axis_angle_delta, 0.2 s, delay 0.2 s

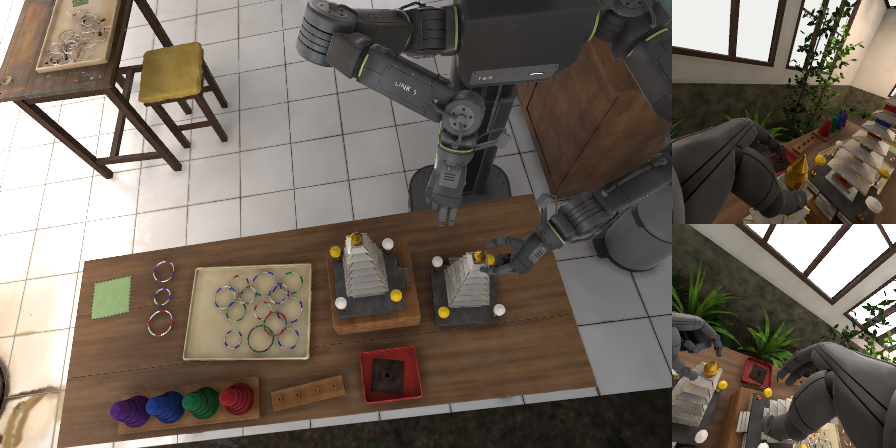R 493 -190 1248, 0 0 -100, 95 -31 0, 44, tips 12 11 104, 20 68 105, 5 68 105, -9 34 55, -18 33 50. L 557 -105 1129, -24 -78 -58, -95 30 0, 28, tips 13 -13 104, 12 -70 105, 6 -36 57, -9 -35 49, -19 -34 44. Base. Camera 891 -304 2073, -41 -13 -90, -1 99 -14

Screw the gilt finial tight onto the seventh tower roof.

right position: 0.0 0.2 0.1; rotation: -0.72 0.66 -0.21 0.3; gripper: 4.3; thumb: 0.0 0.0 0.0; index: 0.0 0.0 0.0; middle: 0.0 0.0 0.0; ring: 0.0 0.0 0.0; little: 0.0 0.0 0.0
left position: 0.2 9.4 -0.2; rotation: 0.61 -0.06 0.79 15.0; gripper: 2.8; thumb: -0.1 0.2 0.1; index: 0.0 0.2 0.0; middle: 0.0 0.0 0.5; ring: 0.0 0.1 0.5; little: 0.1 0.1 0.3
base: 0.0 0.0 0.0
